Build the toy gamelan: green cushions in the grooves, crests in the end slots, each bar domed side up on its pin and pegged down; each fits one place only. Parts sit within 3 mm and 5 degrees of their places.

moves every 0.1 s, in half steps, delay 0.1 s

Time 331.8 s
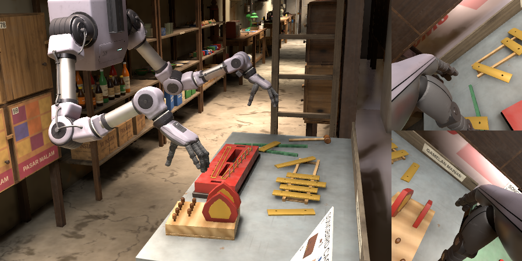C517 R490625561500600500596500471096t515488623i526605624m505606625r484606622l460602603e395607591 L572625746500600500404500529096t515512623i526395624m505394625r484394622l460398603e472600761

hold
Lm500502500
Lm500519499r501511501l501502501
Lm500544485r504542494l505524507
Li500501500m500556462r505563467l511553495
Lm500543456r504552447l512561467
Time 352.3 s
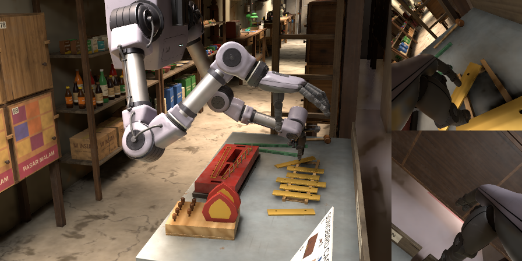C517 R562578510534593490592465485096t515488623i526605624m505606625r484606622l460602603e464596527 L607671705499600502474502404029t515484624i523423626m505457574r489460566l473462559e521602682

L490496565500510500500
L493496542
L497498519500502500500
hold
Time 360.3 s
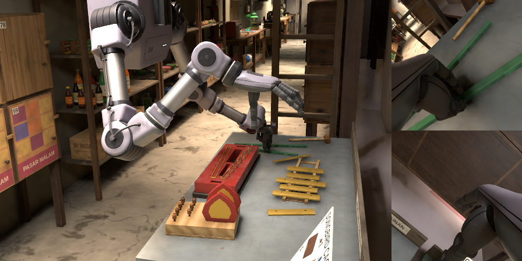C517 R547578515534593490592465485096t515488623i526605624m505606625r484606622l460602603e449596532 L580682758500600500453500412009t515466624i521442626m505442625r489460559l473463554e496598717

L500468500r500499497l500499498
L497442494500506500500
L488422480500512500500
L477418462498522500500r500499499l500499499
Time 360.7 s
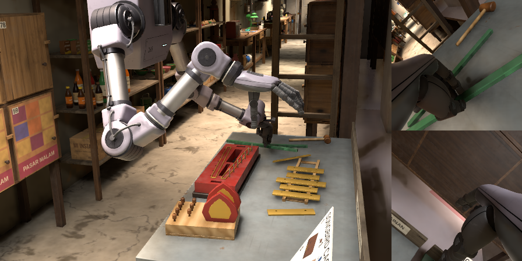C517 R548578515534593490592465485096t515488623i526605624m505606625r484606622l460602603e449596531 L579672756500600501450501413009t515466624i521443626m505442625r488459556l473462553e489596725

L467424441498530502500
L461438432498536502500
L460452426498540500500r500499500l500499499
L458464428498540500500
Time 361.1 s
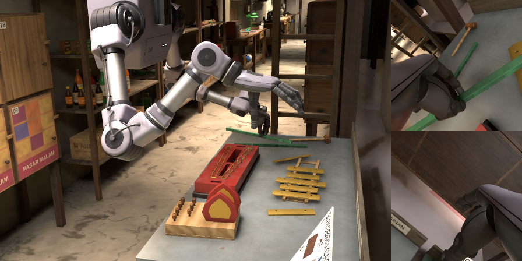C517 R547578515534593490592465485096t515488623i526605624m505606625r484606622l460602603e449596531 L572659744500600501433501426009t515466624i521443626m505442625r488458556l473461552e477592733

L458470426498540500500
L458476426498540502500
L460482428498540502500
L460486426500540500500
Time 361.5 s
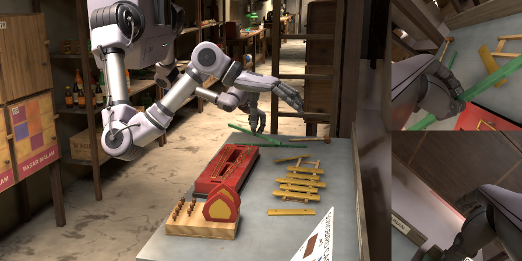C517 R547578515534593490592465485096t515488623i526605624m505606625r484606622l460602603e449596531 L563653728500600501413500451009t515466624i521443626m505442625r488457556l472460551e464588737

L458488426500540500500
L458492426498540500500
L461494430498540500500
L461498430498538500500
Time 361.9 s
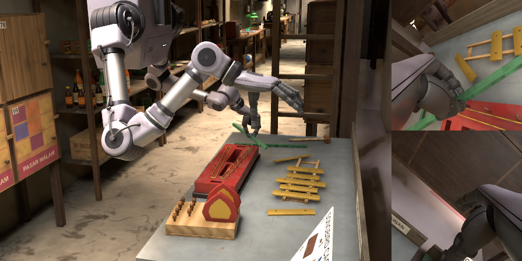C517 R547578515534593490592465485096t515488623i526605624m505606625r484606622l460602603e449596531 L555651714500600501403500474009t515466624i521443626m505442625r488457556l472460551e456589735

L458500426498540500500
L458504428498540500500
L461506430498538500500
L460510428498538500500
